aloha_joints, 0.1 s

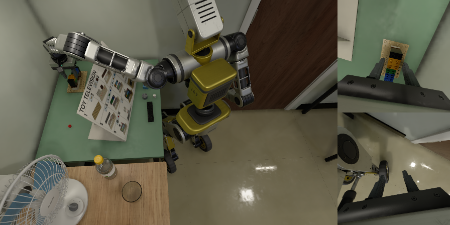R joints -44 0 9 101 8 -58 -21, 85 -271 453, 0 0 -100, 18 -98 0, 48. L joints -44 133 -2 70 -35 59 135, 447 530 851, 0 0 -100, 45 89 0, 48. Torso joints 307. Base. Camera -423 468 1677, 42 -30 -86, -52 -85 4
[-0.776, 2.325, -0.030, 1.228, -0.619, 1.036, 2.363, 0.44, -0.765, -0.002, 0.163, 1.758, 0.132, -1.007, -0.373, 0.43, 0.307, 0.000, 0.000, 0.000]

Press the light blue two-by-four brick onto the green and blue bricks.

[-0.709, 2.339, -0.044, 1.221, -0.619, 1.101, 2.361, 0.44, -0.765, -0.002, 0.163, 1.758, 0.132, -1.007, -0.373, 0.43, 0.307, 0.000, 0.000, 0.000]
